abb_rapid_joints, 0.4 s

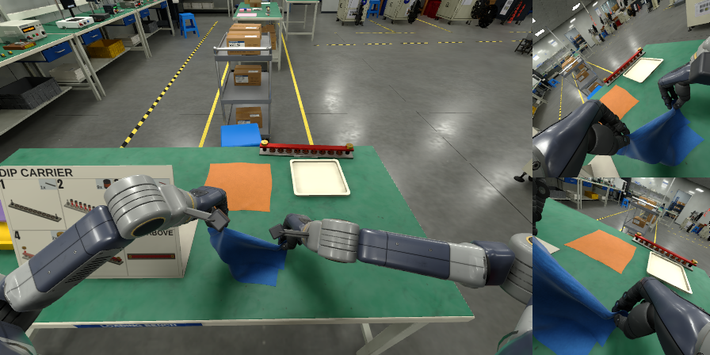R joints 44 70 -105 114 31 -61 87, 450 -48 57, -2 29 -96, 100 5 0, 0, tips 14 39 123, 24 50 125, 4 53 124, -13 47 122, -27 49 109. L joints 50 61 -73 125 47 -87 44, 432 105 171, 4 -11 -99, -95 30 -7, 0, tips 15 -40 125, 22 -52 126, 4 -50 126, -13 -47 121, -27 -49 110. Torso joints 527. Base. Head 0 43. Camera 116 0 613, 73 0 -68, 0 -100 0
T_ROB_R: MoveAbsJ [43.9,70.3,-105.3,113.7,31.5,-60.9,87.4], vmax, fine, tool0;
T_ROB_R: g_MoveTo 0.0;
T_ROB_R: Set_thumb [13.6,39.0,122.8];
T_ROB_R: Set_index [23.5,49.6,125.3];
T_ROB_R: Set_middle [3.6,53.3,124.5];
T_ROB_R: Set_ring [-12.6,47.1,121.7];
T_ROB_R: Set_little [-27.4,48.6,109.5];
T_ROB_L: MoveAbsJ [49.8,60.8,-72.8,125.1,46.7,-87.0,43.8], vmax, fine, tool0;
T_ROB_L: g_MoveTo 0.0;
T_ROB_L: Set_thumb [15.4,-40.0,125.2];
T_ROB_L: Set_index [21.9,-52.0,126.2];
T_ROB_L: Set_middle [4.3,-50.3,125.8];
T_ROB_L: Set_ring [-12.8,-47.1,121.4];
T_ROB_L: Set_little [-27.2,-48.9,109.5];
Set_torso [526.8];
Set_base [0.0,0.0,0.0];
Set_head [0.0,42.9];

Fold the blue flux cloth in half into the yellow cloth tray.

T_ROB_R: MoveAbsJ [43.9,69.8,-105.8,111.9,31.1,-58.8,86.9], vmax, fine, tool0;
T_ROB_R: Set_thumb [16.8,51.0,118.3];
T_ROB_R: Set_index [20.3,38.5,120.4];
T_ROB_R: Set_middle [3.8,51.9,123.3];
T_ROB_R: Set_little [-27.4,49.2,109.5];
T_ROB_L: MoveAbsJ [49.4,60.7,-72.9,124.3,46.3,-86.5,43.6], vmax, fine, tool0;
T_ROB_L: Set_thumb [16.9,-61.1,116.9];
T_ROB_L: Set_index [19.8,-38.4,120.6];
T_ROB_L: Set_middle [4.7,-44.0,122.5];
T_ROB_L: Set_ring [-12.7,-47.3,121.1];
T_ROB_L: Set_little [-27.5,-49.3,109.5];
Set_base [0.0,0.1,0.0];
Set_head [0.1,43.0];
